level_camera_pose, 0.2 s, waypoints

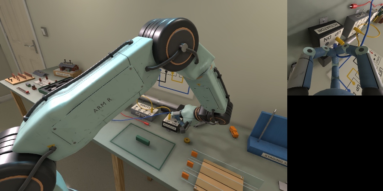R 175 460 604, -41 62 67, -29 -79 55, 0, tips 0 -5 132, 9 2 134, -6 4 133. Base. Camera 1391, 1 49 87, 100 -2 0
R544615401459562567471421555000t500500500i500500500m500500500 B500500500

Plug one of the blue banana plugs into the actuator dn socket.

R544612401459562567471421555000t500509492i482493487m514491489
